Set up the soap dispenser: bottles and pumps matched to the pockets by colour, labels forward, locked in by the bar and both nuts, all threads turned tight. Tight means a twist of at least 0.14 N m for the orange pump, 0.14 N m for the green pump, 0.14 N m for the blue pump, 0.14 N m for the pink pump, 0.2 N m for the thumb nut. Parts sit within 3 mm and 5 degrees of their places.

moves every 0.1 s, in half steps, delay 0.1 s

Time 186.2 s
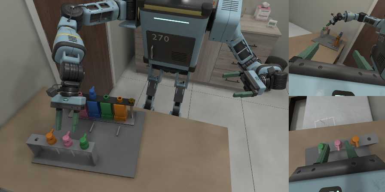C543 R427644349491575434401500514048e418582458 L591629402401507492491491599110e655651478

R498520492
R496534486
R495542483
R498546484
R498538486499500502500
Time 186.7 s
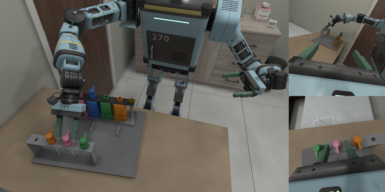C543 R426652346491575435401500514048e420586455 L591629402401507492491491599110e655651478

R497528488
R498522492
R499512496
hold
hold
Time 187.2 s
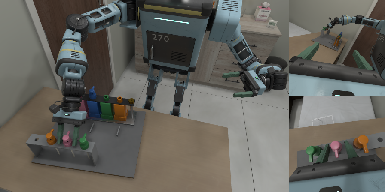C543 R426658344490575434401499514048e423591452 L591629402401507492491491599110e655651478

R500498500500500500471
R500500500
R500500500
hold
R500498500
R500488500
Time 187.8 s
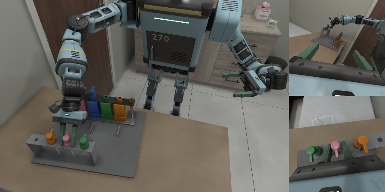C543 R426658344490575434401499514031e423591452 L591629402401507492491491599110e655651478

R500472500
R500446500e494466508
R501424502e492454508
R501406502
R501404502
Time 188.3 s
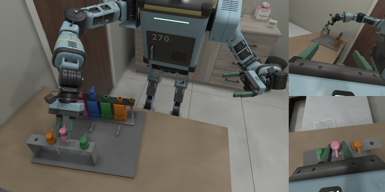C543 R426644344490574434401499514031e422585454 L591629402401507492491491599110e655651478

R500412500
R500430506
R499450527
R495466553
R491484579
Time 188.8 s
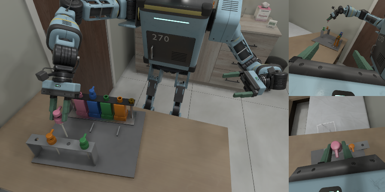C543 R426625348490574434401499514031e419575459 L591629401401507492491491599110e655651478

R492494595e447480582
R492500603501498498500e448486588
R494502603501496498500e452496593
R492506605e456506594
R492498603500498500500
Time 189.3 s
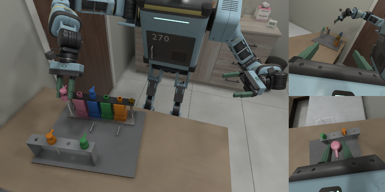C543 R424623375491574434401500513031e405571481 L591629402401507492491491599110e655651478

R494506605
R495500600
R495502594
R497504585
R498502563
